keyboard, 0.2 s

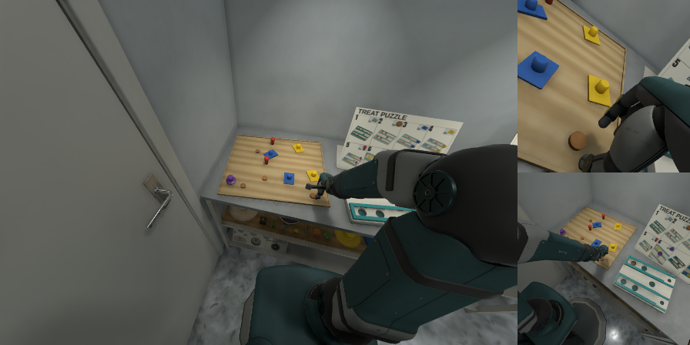R 251 612 413, -9 100 3, 33 0 94, 25, tips 15 19 124, 15 74 125, 6 43 74. Base. Camera 678, 0 76 65, 100 0 0

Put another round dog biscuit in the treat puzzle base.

> a4 f25 w9 q1 x1
